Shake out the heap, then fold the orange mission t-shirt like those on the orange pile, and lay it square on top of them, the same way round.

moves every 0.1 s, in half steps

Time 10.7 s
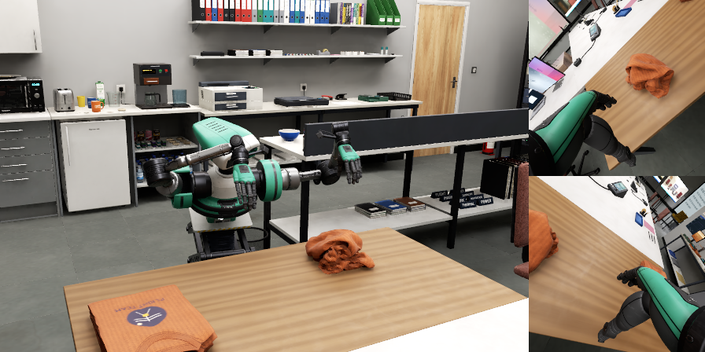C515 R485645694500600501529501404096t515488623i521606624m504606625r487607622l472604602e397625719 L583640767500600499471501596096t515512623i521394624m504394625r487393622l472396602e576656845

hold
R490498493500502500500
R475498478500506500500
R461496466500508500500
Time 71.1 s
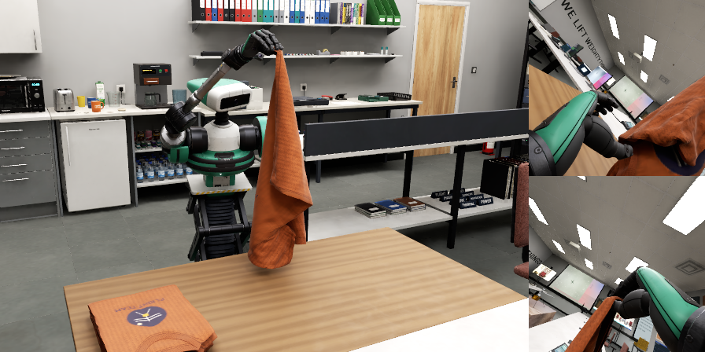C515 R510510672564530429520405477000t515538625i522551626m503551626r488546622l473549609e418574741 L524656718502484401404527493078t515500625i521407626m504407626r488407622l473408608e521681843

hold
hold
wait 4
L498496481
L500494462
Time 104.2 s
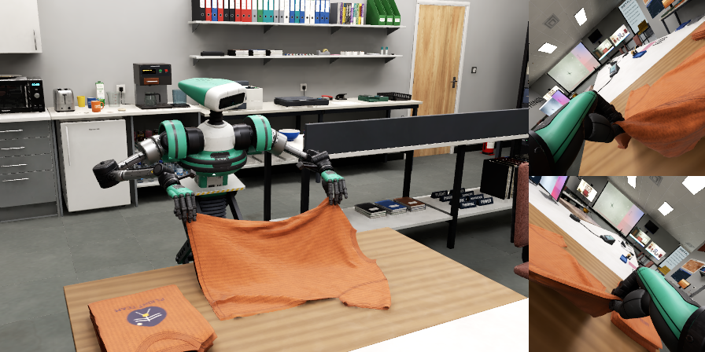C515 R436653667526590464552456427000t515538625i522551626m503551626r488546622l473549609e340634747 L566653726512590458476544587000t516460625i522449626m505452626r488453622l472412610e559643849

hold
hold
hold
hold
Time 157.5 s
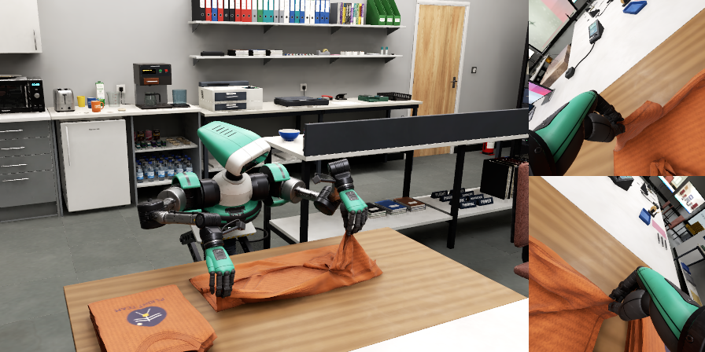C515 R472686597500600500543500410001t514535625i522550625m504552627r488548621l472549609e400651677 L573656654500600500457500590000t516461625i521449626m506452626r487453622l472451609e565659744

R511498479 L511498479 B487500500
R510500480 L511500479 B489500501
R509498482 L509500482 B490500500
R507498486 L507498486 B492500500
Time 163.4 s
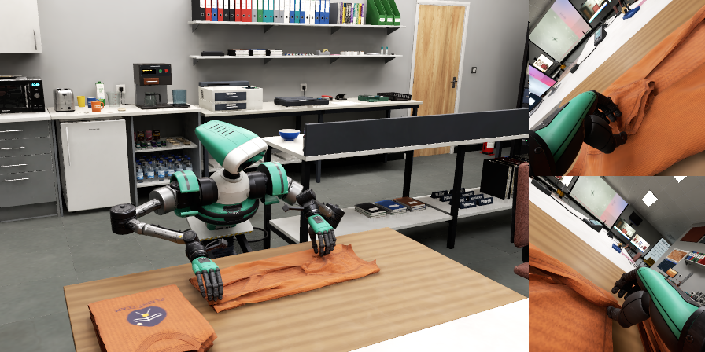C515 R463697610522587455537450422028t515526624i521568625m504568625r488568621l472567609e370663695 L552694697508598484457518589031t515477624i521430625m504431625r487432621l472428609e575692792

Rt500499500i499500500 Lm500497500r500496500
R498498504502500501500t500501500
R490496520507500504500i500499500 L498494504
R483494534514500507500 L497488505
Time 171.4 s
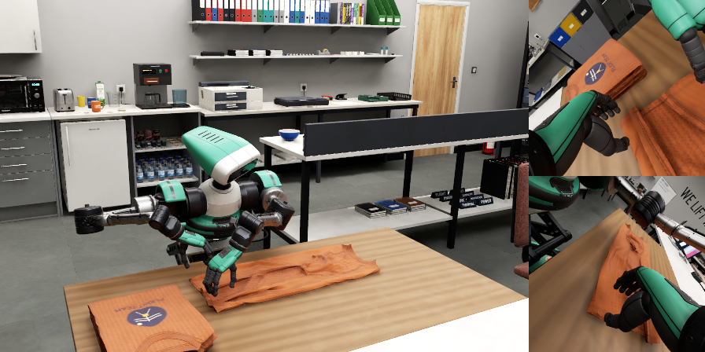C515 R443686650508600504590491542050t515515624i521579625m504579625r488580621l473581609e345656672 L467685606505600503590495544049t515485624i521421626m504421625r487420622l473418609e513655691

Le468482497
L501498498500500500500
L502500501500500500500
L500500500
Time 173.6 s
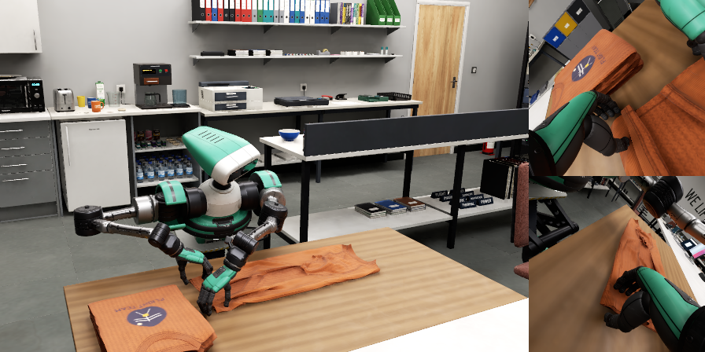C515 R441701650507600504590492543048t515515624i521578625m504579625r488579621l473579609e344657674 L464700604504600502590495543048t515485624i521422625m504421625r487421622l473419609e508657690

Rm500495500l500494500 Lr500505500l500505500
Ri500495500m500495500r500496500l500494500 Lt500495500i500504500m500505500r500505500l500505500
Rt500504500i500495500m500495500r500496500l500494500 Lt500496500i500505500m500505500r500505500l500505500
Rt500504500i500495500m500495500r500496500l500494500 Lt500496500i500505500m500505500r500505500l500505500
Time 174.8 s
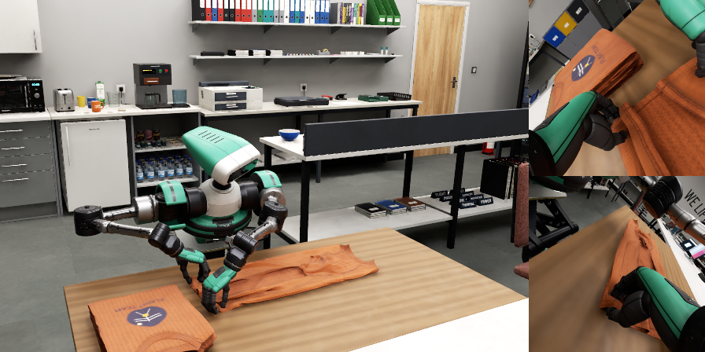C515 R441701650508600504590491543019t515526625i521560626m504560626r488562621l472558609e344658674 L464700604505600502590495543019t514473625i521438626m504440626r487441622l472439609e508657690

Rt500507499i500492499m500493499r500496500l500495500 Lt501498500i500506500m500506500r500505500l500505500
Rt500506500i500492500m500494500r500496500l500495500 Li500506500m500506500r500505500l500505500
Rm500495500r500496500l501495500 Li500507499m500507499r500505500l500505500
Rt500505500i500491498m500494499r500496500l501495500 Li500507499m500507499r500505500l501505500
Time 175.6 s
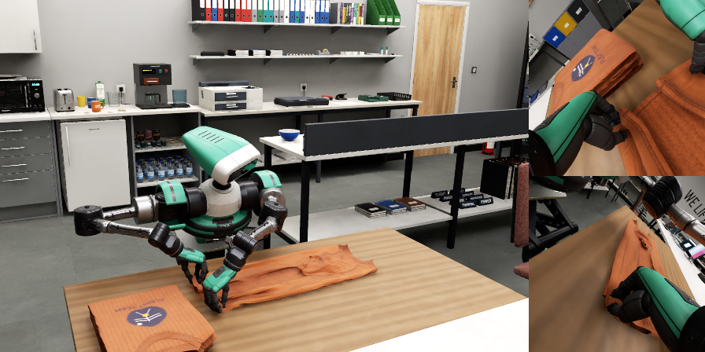C515 R441701650508600504590491543003t515533625i521550626m504552626r488552622l472549609e344657674 L464700604505600502590495543007t515473625i521451625m504452626r487453622l473451609e507657690

Rt503529489i498483493m501491496 Lt501481496i499507498m501504498
Rt505539481i497479489m501488494 Lt503469489i498512495m501507496
Lt505461482i498517491m501511494
Ri497479489 Lt505463483i499518491
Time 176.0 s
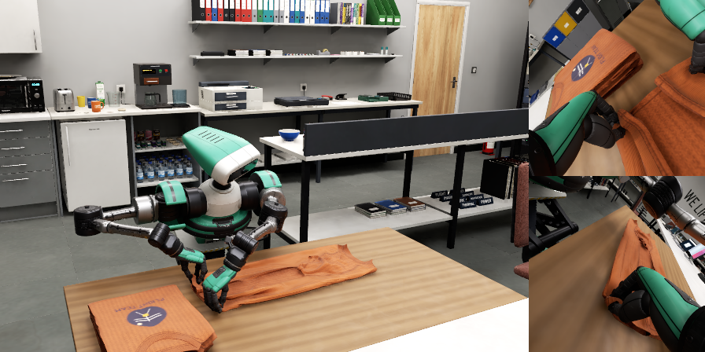C515 R441701650508600504590491543000t515535625i522550626m503551626r488548622l472549609e344657674 L464700604505600502590495543000t515466624i520452625m505452625r487453622l473451609e508657690

Lt505464483
hold
Lt504464482i498520490
hold
R500504500
R504496502498500504500 L502492501499500502500e513492500
R509482505495500509500 L505478503498500504500i498520490e526484502
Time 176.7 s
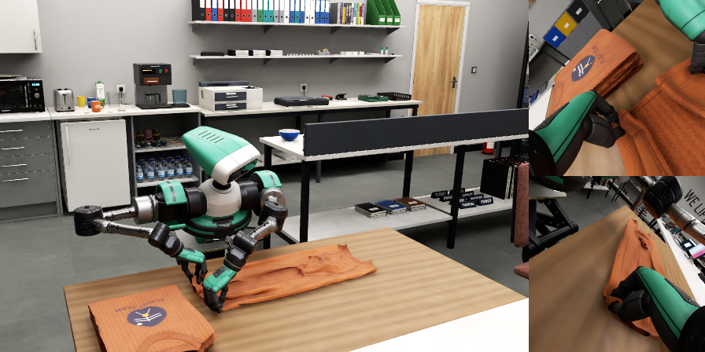C515 R441701650507600503590492543000t515535624i522550626m503551626r488548622l472549609e344658674 L464700604504600502590495543000t515465624i520451625m505452626r487453622l473451609e508657690

R521458511495500511500 L522454509497500505500e550470503
R536434521495500509500 L538432517497500505500e568462512
R552420531497500505500e538482452 L555418528497500505500e583458518
R564414537499500506500e551474445 L563414535e582460524
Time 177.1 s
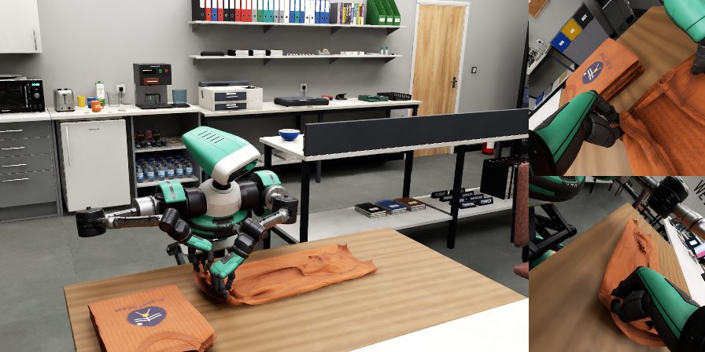C515 R448690653502600500590498543000t515535624i522550626m503551626r488547622l472549609e349656667 L470688608501600500590499543000t515464624i521451625m505452626r487453622l473451609e521650692

R568414539 L570416538500500504500e579462529
R569416540 L572414539501500503500
R571418541500500500500 L574416540
R571420541 L572418539
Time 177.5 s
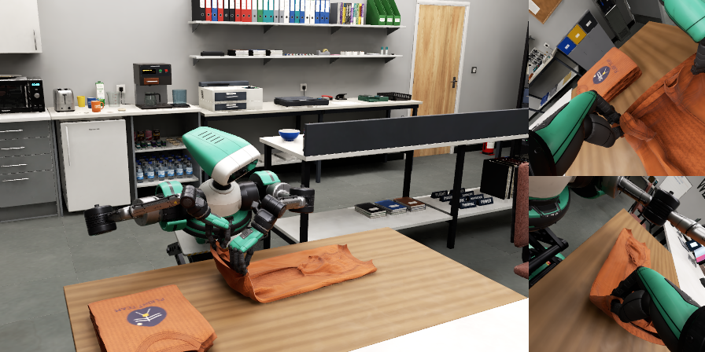C515 R462672661500600500590500543000t515535624i522550626m503551626r488547622l472549609e363650655 L484671615500600500590500543000t515464624i521451625m505452626r487453622l473451609e536643699

R566428538 L568426537
R558438532 L560438533
R540460523 L541458521
L518482509
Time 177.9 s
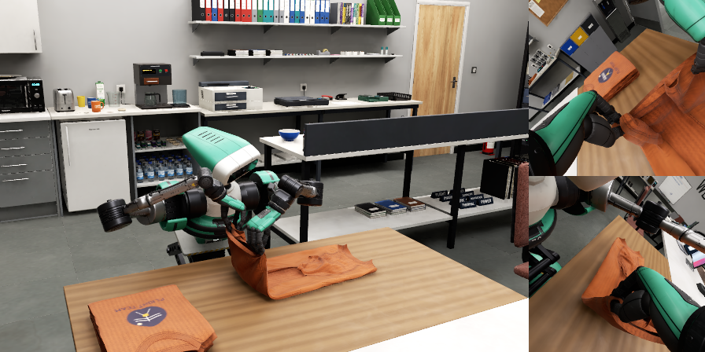C515 R474660667499600500590500543000t515535624i522550626m503551626r488547622l472549609e376643649 L496658622500600499590501543000t515464624i521451625m505452626r487453622l473451609e543639704

R502498501
hold
hold
hold
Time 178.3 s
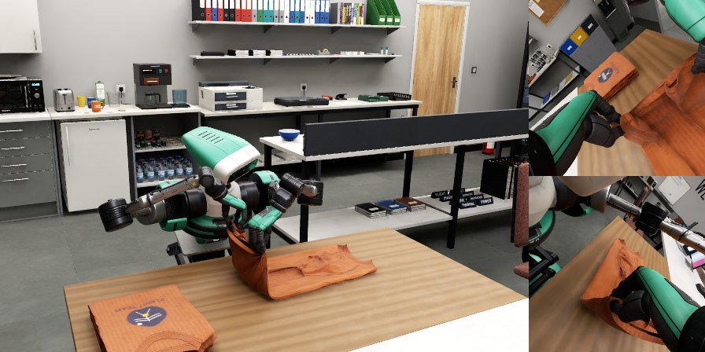C515 R474660668500600500590500543000t515535624i522550626m503551626r488547622l472549609e377643649 L496658622500600500590500543000t515464624i521451625m505452626r487453622l473451609e543639704

hold
L500498500
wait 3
R517480511e517480498 L517482511
R532462521 L532464521
R542454528 L541452525
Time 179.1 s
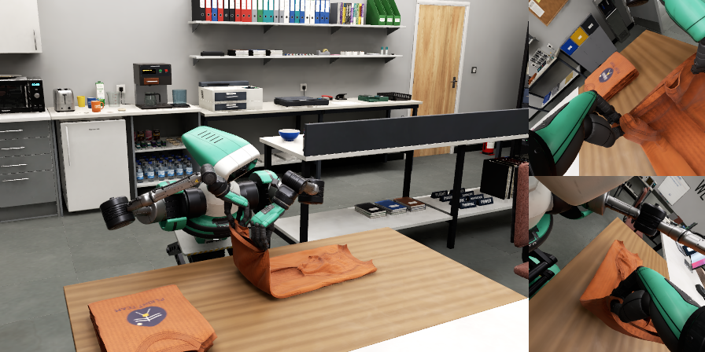C515 R477656669500600500590500543000t515535624i522550626m503551626r488547622l472549609e380639648 L499654624500600500590500543000t515464624i521451625m505452626r487453622l473451609e544637705

R536464525 L537462524
R522478514 L522478514
hold
hold
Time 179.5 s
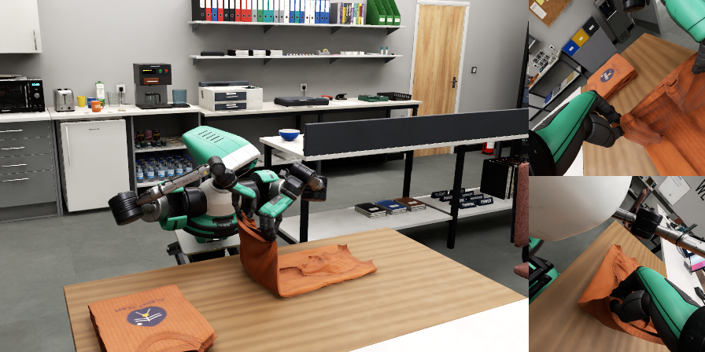C515 R482651672500600500590500543000t515535624i522550626m503551626r488547622l472549609e386636647 L505649627500600500590500543000t515464624i521451625m505452626r487453622l473451609e546635707

hold
hold
B500502500
B499511500
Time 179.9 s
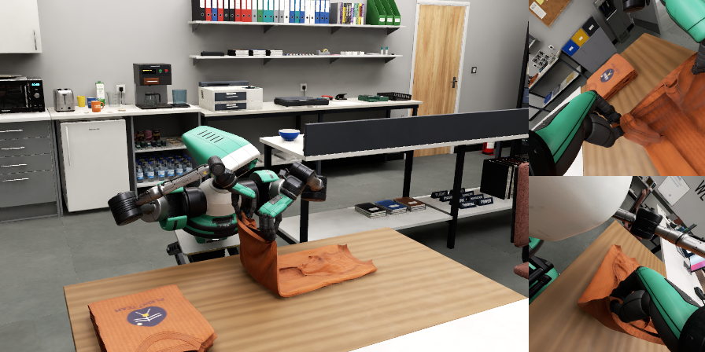C515 R482651672500600500590500543000t515535624i522550626m503551626r488547622l472549609e386636647 L504649627500600500590500543000t515464624i521451625m505452626r487453622l473451609e546635708

B499524500
B498537500
B498549500
B497558500
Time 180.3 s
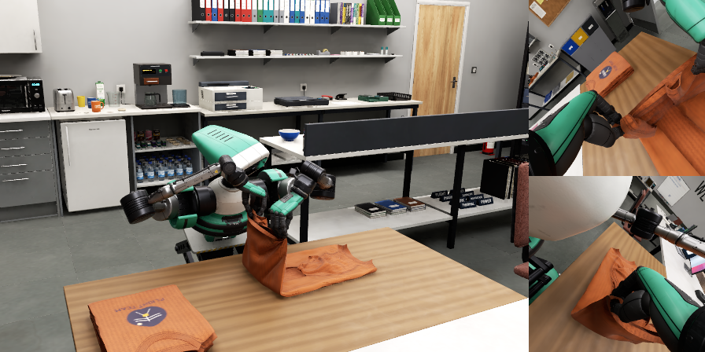C515 R494651679500600500590500543000t515535624i522550626m503551626r488547622l472549609e398636654 L516649633500600500590500543000t515464624i521451625m505452626r487453622l473451609e558635714

B497564500
B496567500
B496568500
B496565500
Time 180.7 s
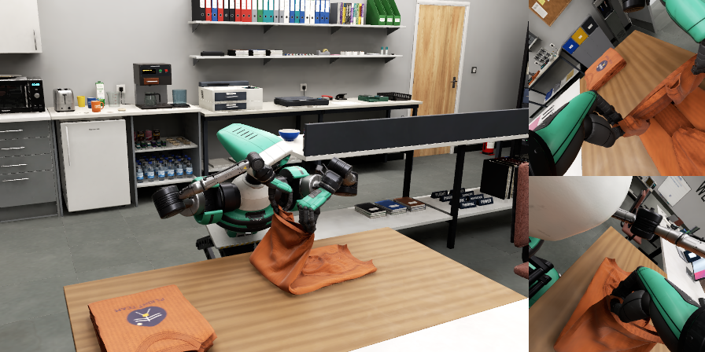C515 R517651692500600500590500543000t515535624i522550626m503551626r488547622l472549609e421636667 L540649646500600500590500543000t515464624i521451625m505452626r487453622l473451609e581635727

B497559500
B497551500
B498540500
B498528500
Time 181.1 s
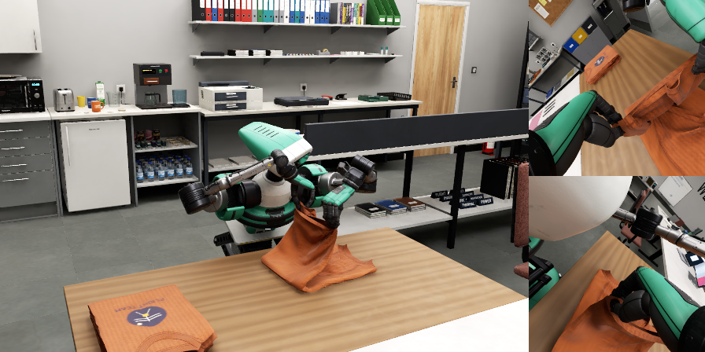C515 R536651703500600500590500543000t515535624i522550626m503551626r488547622l472549609e440636677 L559649657500600500590501543000t515464624i521451625m505452626r487453622l473451609e600635737

B499514500
hold
hold
hold
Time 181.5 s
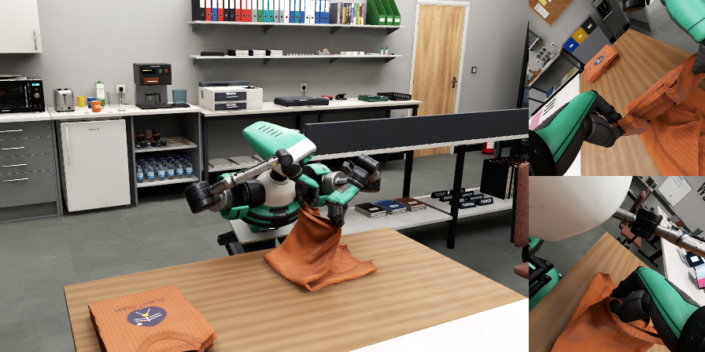C515 R539651704500600500590500543000t515535624i522550626m503551626r488547622l472549609e443636679 L561649659500600500590500543000t515464624i521451625m505452626r487453622l473451609e603635739

hold
hold
hold
hold
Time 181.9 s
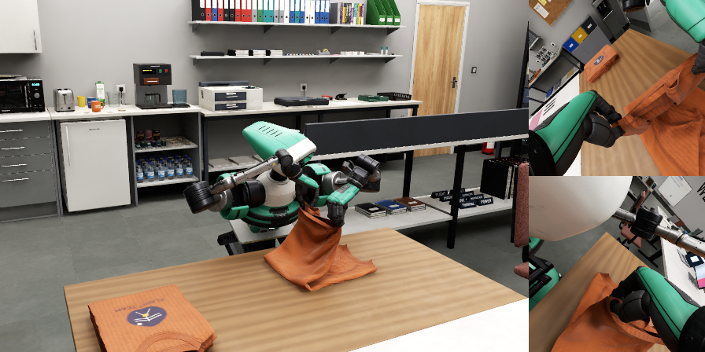C515 R539651704500600500590500543000t515535624i522550626m503551626r488547622l472549609e443636679 L561649659500600500590500543000t515464624i521451625m505452626r487453622l473451609e603635739

hold
hold
hold
hold
R522514514498500504500 L524516515498500504500
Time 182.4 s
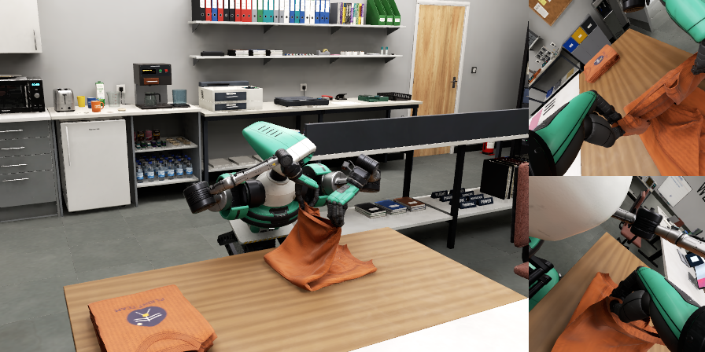C515 R539651704500600500590500543000t515535624i522550626m503551626r488547622l472549609e443636679 L561649659500600500590500543000t515464624i521451625m505452626r487453622l473451609e603635739

R545532526496500507500 L551534528496500507500
R566550534495500511500 L573554537495500511500
R570562534494502512500e575484494 L575562538495500513500
R566572534493502514500 L569572536495500513500e564556564
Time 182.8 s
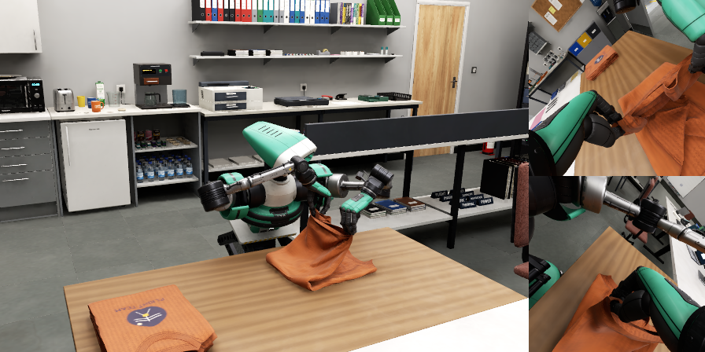C515 R552662711492600497590509543000t515535624i522550626m503551626r488547622l472549609e455634677 L575660666492600496590509543000t515464624i521451625m505452626r487453622l473451609e616645748

R560578533492500512500 L565578536494500515500e557556565
R556582531492500512500 L561584534493500514500e548556560
R552588527494500512500 L558590532495500513500e538560558
R544586523494500512500 L550586526495500513500e527552552
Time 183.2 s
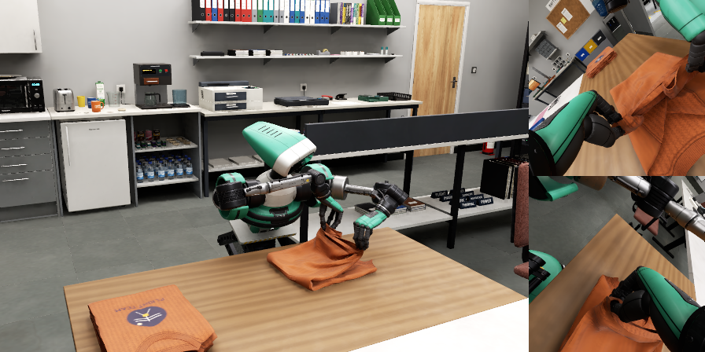C515 R562679716482598492589520542000t515535624i522550626m503551626r488547622l472549609e470634678 L587678672483598492589519542000t515464624i521451625m505452626r487453622l473451609e626656761

R536578518495500511500 L540578523495500513500
R526564515495500509500 L529564517495500511500
R518548509 L519548512
R509528505497500501500 L511526505
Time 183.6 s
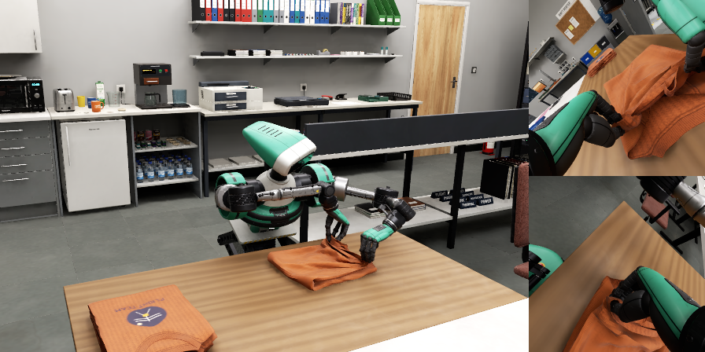C515 R567692719477597489587526542000t515536624i522550626m503551626r488547622l472549609e480637679 L592690675477597489587526542000t515464624i521451625m505452626r487453622l473451609e629664768

L504510502
L500500500500500500500
hold
hold
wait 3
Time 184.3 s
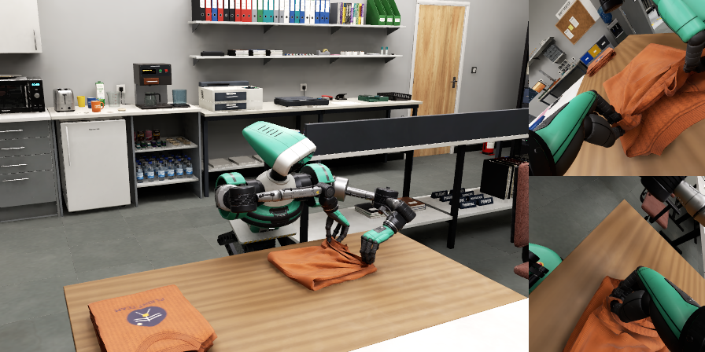C515 R567692719477597489587526542000t515536624i522550626m503551626r488547622l472549609e481637679 L592691675477597489587526542000t515464624i521451625m505452626r487453622l473451609e629665769

R501500503495500511500 L500500500495500509500
R503504504492500520500 L503502499490500520500
R506506505489500526500 L504506500489500526500
R504506505487502525500 L503506499489500526500
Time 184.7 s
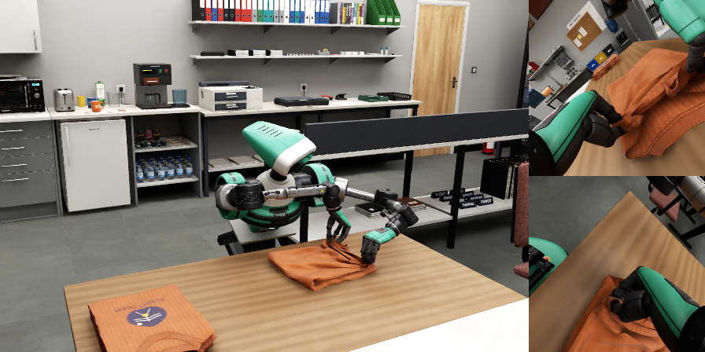C515 R567693719467593484584537540000t515536624i522550626m503551626r488547622l472549609e487635681 L592691675467593484584537540000t515464624i521451625m505452626r487453622l473451609e629668771

R504506505488500523500 L499506497488500523500
R504506505488500523500 L501504498488500523500
R504506505488500523500e547486531 L501506498487500525500e498522508
R504506505487500525500 L502506496489500526500
